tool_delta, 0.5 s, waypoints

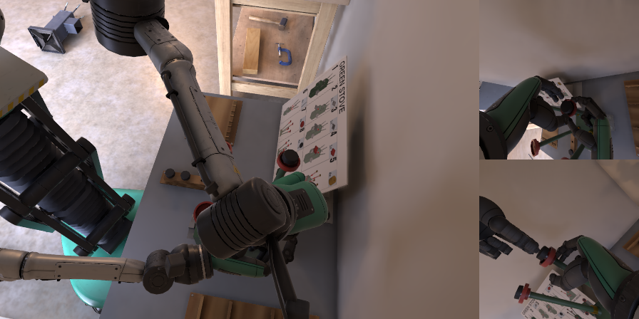R 81 538 168, 65 -5 76, 75 20 -63, 34, tips 15 22 124, 24 71 125, 6 72 125, -10 40 66, -21 39 60. L 81 466 149, -13 98 16, -92 -6 -40, 34, tips 15 -23 124, 23 -71 125, 6 -72 125, -10 -40 66, -21 -39 59. Base. Camera 883, 2 87 49, 100 -2 0

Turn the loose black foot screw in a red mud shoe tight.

R500500500500500500501t500500500i500500500m500500500r500500499l500500500 L500501501500499481499t500500500i500499500m500500500l500500500 B500500500
